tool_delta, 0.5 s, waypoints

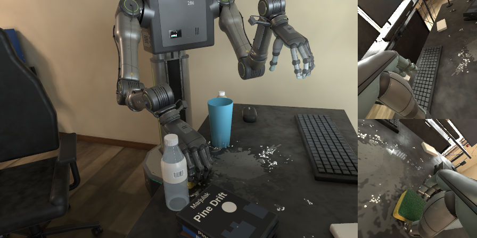R 10 449 617, -2 99 -12, 73 -7 -68, 54, tips 19 19 149, 25 91 149, 5 91 149, -15 87 145, -33 88 130. L 370 238 897, 0 100 0, -40 0 92, 114, tips 18 13 147, 25 -124 148, 5 -124 149, -15 -125 145, -33 -123 122. Camera 471, -3 41 91, 100 8 0

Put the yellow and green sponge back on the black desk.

R523451496499506475485t499504499i500499500m500499500r500498500l500501500 L500500500500500500500
